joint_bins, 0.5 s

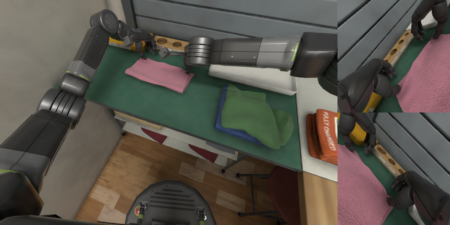R joints 104 19 -108 89 -134 62 -93, 633 -26 826, 17 1 -98, 98 3 17, 29, tips 15 25 125, 21 69 125, 4 68 125, -12 69 122, -28 71 109. L joints 69 19 -30 58 62 -68 -33, 705 152 827, 12 -13 -98, -68 71 -18, 28, tips 15 -25 124, 21 -68 125, 4 -68 125, -12 -69 122, -28 -71 109. Torso joints 190. Base. Head 5 50. Camera 144 7 1257, 51 5 -86, 8 -100 -1

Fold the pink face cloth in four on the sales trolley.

127 127 127 127 123 128 131 72 128 128 128 128 128 128 128 128 128 128 128 128 128 128 128 127 126 130 125 131 132 124 75 128 128 128 128 128 128 128 128 128 128 128 128 128 128 128 128 128 128 128 128 128
